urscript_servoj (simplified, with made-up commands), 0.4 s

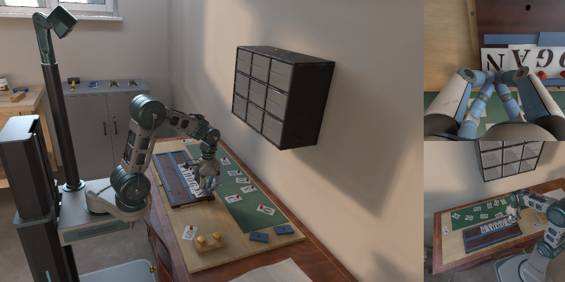R joints 56 -70 10 116 0 54 -31, 477 -57 62, 0 0 -100, 71 70 0, 7, tips 0 -11 158, 12 0 158, 0 14 158, -13 0 157. Torso joints 510. Base. Camera 91 -989 775, 36 83 -43, 93 -37 4
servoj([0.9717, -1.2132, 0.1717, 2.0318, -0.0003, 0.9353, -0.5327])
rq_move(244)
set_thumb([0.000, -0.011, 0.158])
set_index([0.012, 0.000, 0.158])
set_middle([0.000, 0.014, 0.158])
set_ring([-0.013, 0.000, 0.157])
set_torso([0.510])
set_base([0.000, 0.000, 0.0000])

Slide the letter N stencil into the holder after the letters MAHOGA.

servoj([0.9925, -1.2508, 0.1521, 2.0981, 0.0166, 0.8457, -0.5332])
rq_move(255)
set_thumb([0.000, -0.003, 0.153])
set_index([0.000, 0.000, 0.151])
set_middle([0.000, 0.002, 0.151])
set_ring([-0.003, 0.000, 0.152])
